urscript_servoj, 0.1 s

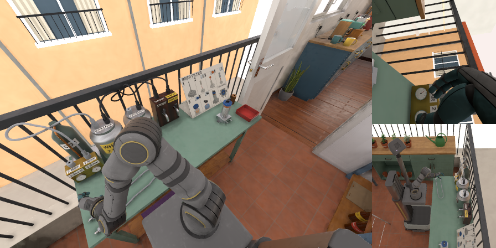R joints -20 34 39 134 40 -63 -67, 377 309 859, 64 -12 -76, 54 77 34, 37, tips 12 14 104, 18 64 105, 4 64 105. Torso joints 518. Base. Camera 3 111 1490, 54 -42 -73, -61 -79 0
servoj([-0.3527, 0.5945, 0.6729, 2.3400, 0.6933, -1.0992, -1.1714])
rq_move(137)
set_thumb([0.012, 0.014, 0.104])
set_index([0.018, 0.064, 0.105])
set_middle([0.004, 0.064, 0.105])
set_torso([0.518])
set_base([0.000, 0.000, 0.0000])

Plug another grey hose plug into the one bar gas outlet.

servoj([-0.3234, 0.5886, 0.8257, 2.2738, 1.0834, -0.9973, -1.1061])
rq_move(136)
set_base([0.000, 0.000, 0.0001])
